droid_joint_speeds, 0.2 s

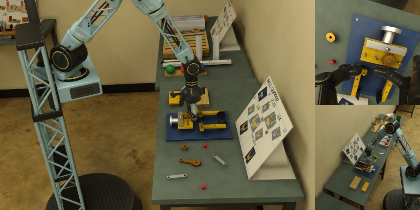R joints 43 41 16 115 -22 28 -91, 560 -296 91, -2 1 -100, 17 98 1, 25, tips 0 -25 157, 30 115 165, 0 23 160, -30 114 166. Torso joints 617. Camera -23 -1739 1113, 24 82 -52, 95 -32 -7

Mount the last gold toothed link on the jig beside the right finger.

[0.35, 0.03, -0.07, -0.06, 0.12, 0.00, -0.04, 0.83, 0.000, 0.000, 0.000, 0.000, 0.017, -0.015, 0.000, 0.000, 0.000, 0.000, 0.017, -0.015, 0.000]
